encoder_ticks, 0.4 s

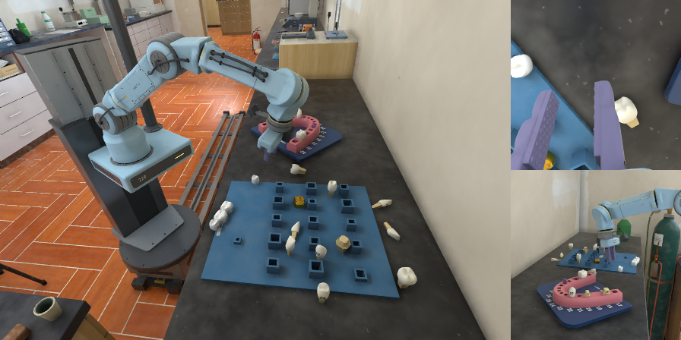R joints -11 51 4 57 -31 103 -27, 658 149 82, -24 2 -97, -15 99 6, 32. Torso joints 451. Camera 1017 -368 491, -51 61 -61, 79 61 -6
1927,2634,2099,2692,1694,3222,1735,32,451

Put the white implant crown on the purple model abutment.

1969,2658,2062,2676,1654,3305,1710,32,451
